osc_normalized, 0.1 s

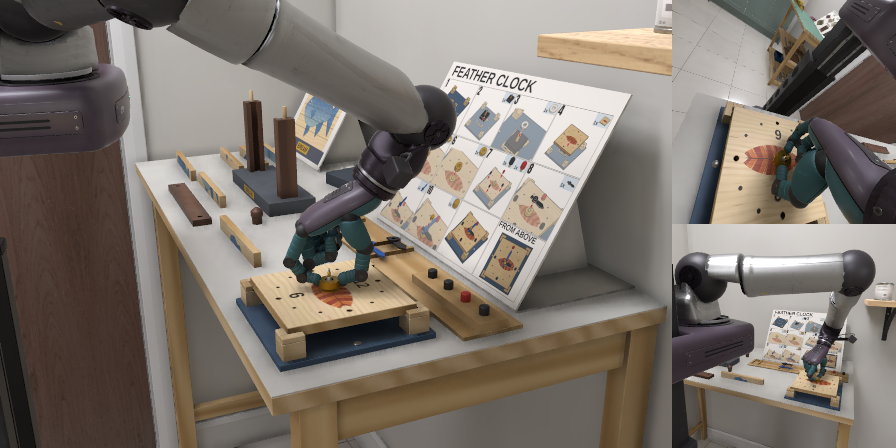R 393 -194 45, 0 0 -100, -96 29 0, 10, tips 17 29 107, 18 63 108, 6 45 63, -10 43 56, -22 42 51. Base. Camera 240 -1010 410, 19 93 -32, 98 -20 -2

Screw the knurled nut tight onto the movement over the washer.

[0.004, 0.000, 0.003, 0.001, 0.000, -0.321, 1.00, 0.000, 0.000, 0.000, 0.000, 0.000, 0.000, 0.000, 0.000, 0.000, 0.000, 0.000, 0.000, 0.000, 0.000, 0.000, 0.000, 0.000, 0.000]
